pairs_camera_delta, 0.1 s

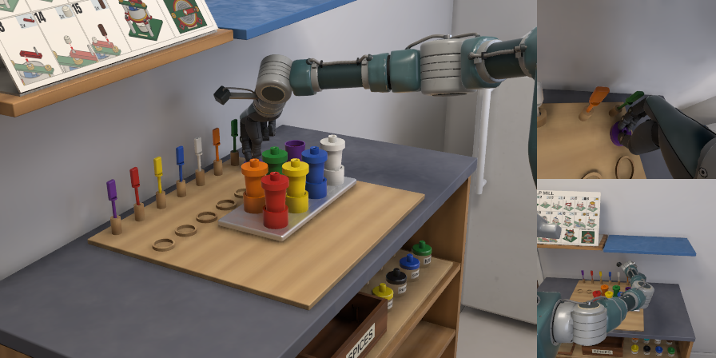R -31 -48 1628, 1 91 41, -31 -38 87, 5, tips 15 36 124, 24 54 125, 6 59 126, -10 40 61, -21 40 55. Base. Camera 613, -2 -92 -38

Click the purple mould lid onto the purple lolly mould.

position x=+8 y=-8 z=-9 rotation rx=+0.0 ry=-4.2 rz=-1.7 grip=-5 thumb thumb_x=+1 thumb_y=+11 thumb_z=-4 index index_x=-1 index_y=-3 index_z=-1 middle middle_x=+0 middle_y=-8 middle_z=-3 ring ring_x=+0 ring_y=+0 ring_z=-2 little little_x=+0 little_y=+0 little_z=-1 | base forward=+0 left=+0 turn_left=+0.0
